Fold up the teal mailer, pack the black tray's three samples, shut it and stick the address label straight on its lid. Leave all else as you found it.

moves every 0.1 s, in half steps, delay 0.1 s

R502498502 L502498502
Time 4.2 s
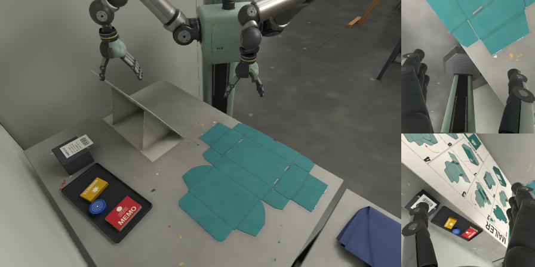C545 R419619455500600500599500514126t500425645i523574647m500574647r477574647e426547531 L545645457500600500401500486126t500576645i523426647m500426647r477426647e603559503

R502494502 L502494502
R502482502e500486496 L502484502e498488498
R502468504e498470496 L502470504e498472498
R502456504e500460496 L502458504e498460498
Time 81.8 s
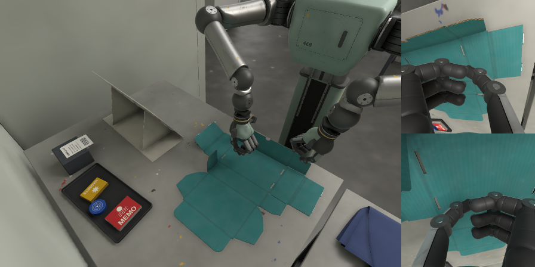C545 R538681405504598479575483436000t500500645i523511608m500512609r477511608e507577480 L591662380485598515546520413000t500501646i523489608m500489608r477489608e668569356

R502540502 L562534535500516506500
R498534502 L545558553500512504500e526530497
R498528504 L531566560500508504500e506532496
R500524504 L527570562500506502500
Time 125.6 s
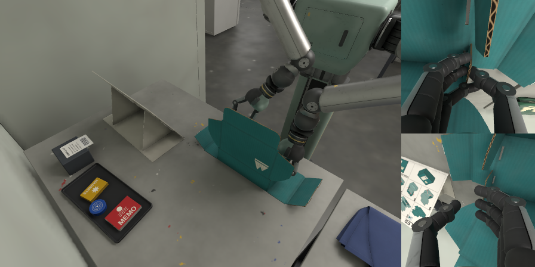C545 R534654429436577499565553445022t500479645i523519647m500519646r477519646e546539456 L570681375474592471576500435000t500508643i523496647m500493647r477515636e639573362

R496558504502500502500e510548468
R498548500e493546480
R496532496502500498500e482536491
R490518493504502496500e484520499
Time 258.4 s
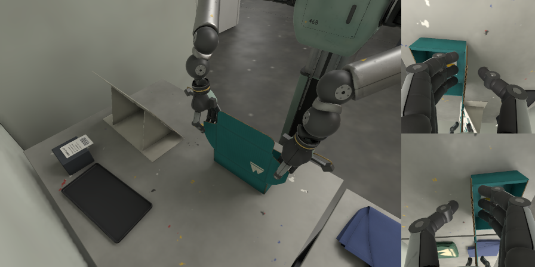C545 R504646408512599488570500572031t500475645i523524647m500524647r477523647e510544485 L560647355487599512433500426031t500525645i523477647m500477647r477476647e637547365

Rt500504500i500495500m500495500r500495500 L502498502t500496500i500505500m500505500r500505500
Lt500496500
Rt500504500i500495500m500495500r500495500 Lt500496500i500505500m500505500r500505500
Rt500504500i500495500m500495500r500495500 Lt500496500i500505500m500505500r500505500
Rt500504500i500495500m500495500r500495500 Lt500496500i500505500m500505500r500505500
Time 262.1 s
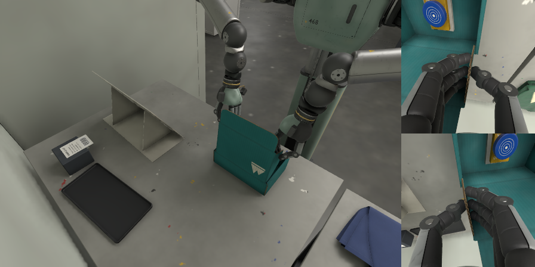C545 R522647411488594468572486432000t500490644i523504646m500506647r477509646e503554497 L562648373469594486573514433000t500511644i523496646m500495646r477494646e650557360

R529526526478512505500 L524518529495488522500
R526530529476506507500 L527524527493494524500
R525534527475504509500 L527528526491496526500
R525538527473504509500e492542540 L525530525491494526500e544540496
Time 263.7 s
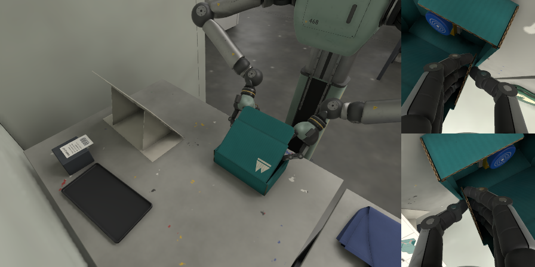C545 R534665423466561429563459434000t500492644i523503646m500507648r477513648e502585521 L574667386432561460570541442000t500510644i523498645m500494647r477489648e673588361

R502498502500500500500
hold
Rt500507497i500500499m500490495r500487494
Lt500493497m500507497r500512495
R502498502500500500500
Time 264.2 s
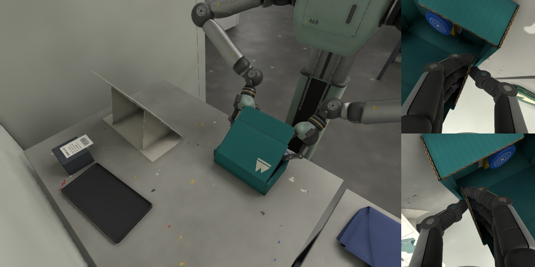C545 R534665423466561428564459435000t500492644i523503646m500507647r477512648e502585520 L574667386432561460570541442000t500510644i523498645m500494647r477489648e673588361

Rm500490496r500489495
Rr500487495
hold
R502500502
Rt500504498m500495498r500493497
Rt500501500m500501500r500500499
Rt500499500i500501500r500501500
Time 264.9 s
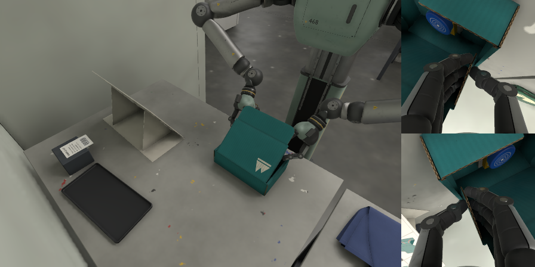C545 R534665423466561428564459435000t500491644i523504646m500507648r477512648e502585520 L574667386432561460570541442000t500510644i523498645m500494647r477489648e673588361

Rm500501500r500501500
Rt500499500i500502500 Lt500494498r500513494
Rt500499500i500502500m500501500r500501500
Rt500495499i500506500m500505499r500504499
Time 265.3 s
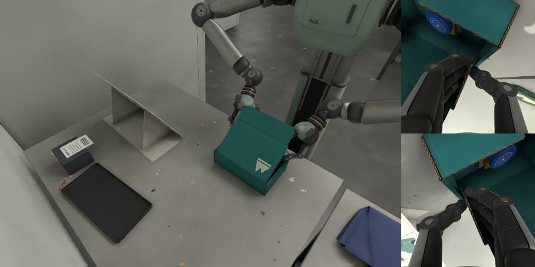C545 R534665423466561429564459435002t500489645i523505646m500509648r477514648e502585521 L574666386431561460570541442000t500510644i523498645m500494647r477489648e673588361

Rt500490500i500511501m500509500r500508499
Rt500485500i500514501m500512499r500511498
Rt500485500r500511499
Rt500492500i500507500m500505499r500505499
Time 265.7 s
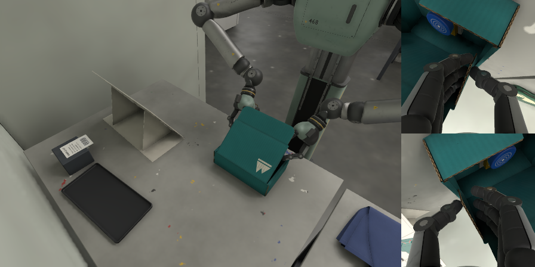C545 R534665423466561428564459435021t500479645i523516646m500518647r477522646e502585521 L574667386432561460570541442000t500510644i523498645m500494647r477490648e673588361

Rt500499500m500502500r500499500
Rt500503500i500502500r500495500
hold
R503494510
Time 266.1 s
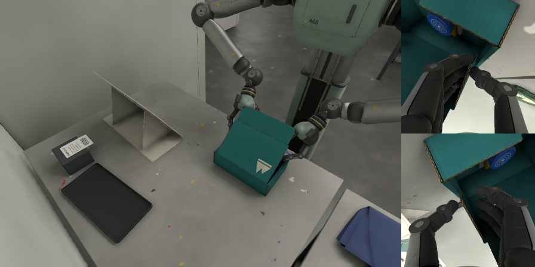C545 R534665423466561428564459435028t500476645i523521646m500521647r477523646e502585521 L574667386432561460570541442000t500510644i523498645m500494647r477490648e673588361

R509488525500502498500e502510532
R512480535e503514548
R512474539e505514550
R510476529e506512540
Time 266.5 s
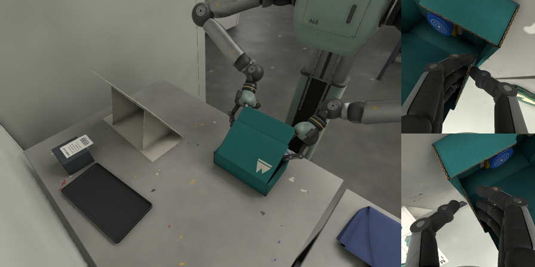C545 R535662428466561429563458434027t500477645i523521646m500521647r477522647e502587526 L574667386432561460570541442000t500510644i523498645m500494647r477490648e673588361

Rr500498500
hold
hold
hold
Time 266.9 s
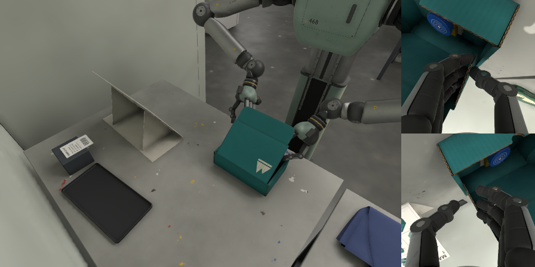C545 R536660431466561429563458434027t500477645i523521647m500521647r477521647e503588532 L574667386432561460570541442000t500510644i523498645m500494647r477490648e673588361

hold
R485492517504496496500t500498500i500503500m500502500r500503500
R466486532509494490500t500495500i500506500m500506500r500506500e491434562
R460484542511494489500t500491500i500509500m500509500r500509500e494428564
R458482544515490489500t500489500i500511500m500511500r500511500
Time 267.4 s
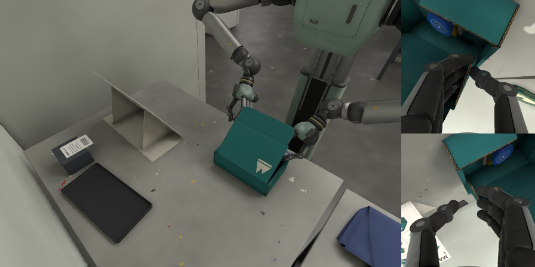C545 R533658433469564430563458435030t500476645i523523647m500523647r477523647e502582538 L574667386432561460570541442000t500510644i523498645m500494647r477490648e673588361

R453472546521482485500t500488500i500512500m500512500r500512500
R451464545525474485500t500488500i500512500m500512500r500512500 Lt500495498r500513494
R469452524529456490500
R492438500530438494500t500494500
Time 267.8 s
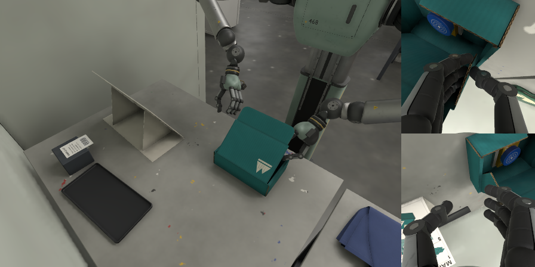C545 R523653443484575436568461438054t500464645i523536647m500536647r477535647e503568554 L574667386432561460570541442000t500510644i523498645m500494647r477490648e673588361

R507434482530430496500e483442441
R516434473528428498500e481436415
R524438463526426499500
R534446456526426499500e487434371
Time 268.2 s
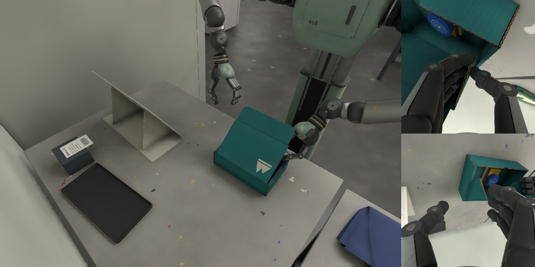C545 R524641441515587453591469472064t500459645i523540647m500540647r477540647e501556545 L574667386431561460570541442000t500510644i523498645m500494647r477490648e674588361

R549462443526426499500e501432338
R562478429526426499500e520442313
R570492422524430499500e540458310
R575498418522436501500e564468311
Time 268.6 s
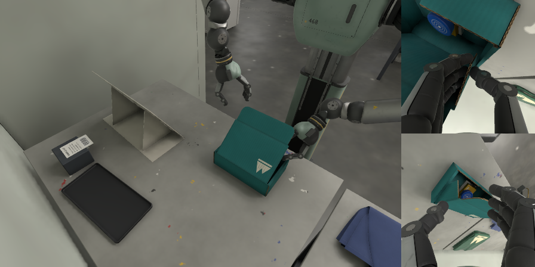C545 R534633431533593485594470519065t500458645i523540647m500540647r477540647e501543513 L574667386431561460570541442000t500510644i523498645m500494647r477490647e673588361

R572504424520440501500e588476321
R572504428520440501500e612482328
R566510438520446497500e623504345
R555526455521460491500e615532372
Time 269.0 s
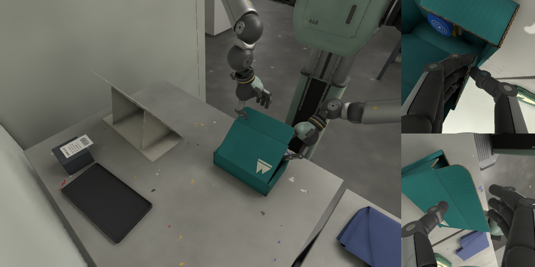C545 R549634414532593516576464555065t500458645i523540647m500540647r477540647e520537474 L574667386431561460570541442000t500510644i523498645m500494647r477490647e673588361

R537540474519476487500e599546403
R516542493515488487500
R506534504511496489500
R502520506
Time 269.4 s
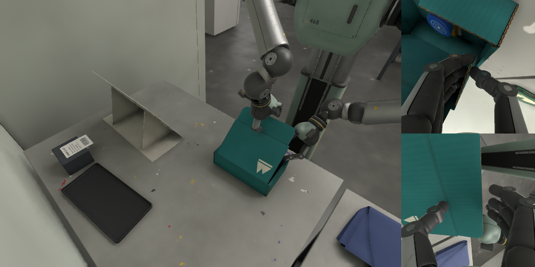C545 R558641408534586537559450563065t500458645i523540647m500540647r477540647e541544452 L574667386431561461570541442000t500510644i523498645m500494647r477490647e673588361

hold
hold
Lt500496499i500501500m500505498r500511495
Rt500499501 Lt500498500m500502499r500505498
